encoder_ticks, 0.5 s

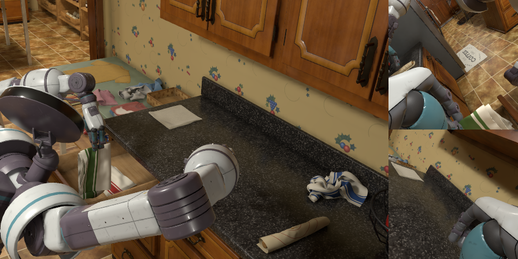R joints 12 128 24 122 91 -16 31, 712 -202 1059, 26 17 -95, 79 53 31, 40, tips 21 28 153, 30 88 155, 6 88 155. L joints -33 95 89 133 128 -73 -43, 460 266 1027, 7 0 -100, 2 100 0, 0, tips 24 -46 153, 32 -65 155, 9 -62 155. Torso joints 300. Base. Camera -215 -1171 1957, 55 68 -47, 79 -60 6
2185,3505,2320,3438,3089,1869,2397,40,21,28,153,30,88,155,6,88,155,1676,3127,3059,3560,3504,1212,1554,0,24,-46,153,32,-65,155,9,-62,155,300,0,0,2048

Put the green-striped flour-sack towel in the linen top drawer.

2186,3505,2320,3438,3089,1869,2397,40,21,28,153,30,88,155,6,88,155,1663,3122,3035,3576,3480,1240,1547,0,25,-79,139,29,-45,145,7,-50,148,300,0,0,2048
